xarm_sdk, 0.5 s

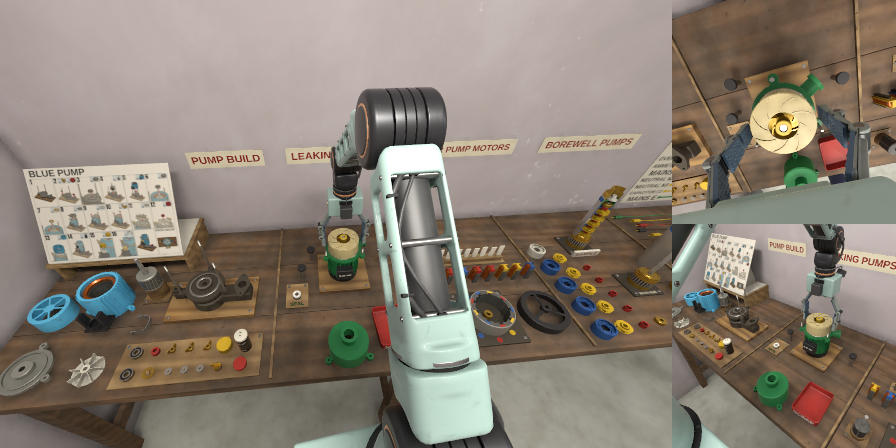R 596 -21 169, 0 0 -100, -10 -100 0, 111. Base. Camera 2 119 779, 73 -14 -66, -19 -98 0
arm.set_servo_cartesian([596.3, -20.7, 169.3, 180.0, 0.3, -5.6])
arm.set_gripper_position(684)
base.move(0.0, 0.0, 0.0)

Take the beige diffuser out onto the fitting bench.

arm.set_servo_cartesian([596.3, -20.7, 169.3, 180.0, 0.2, -5.6])
arm.set_gripper_position(566)
base.move(-0.1, 0.0, 0.0)
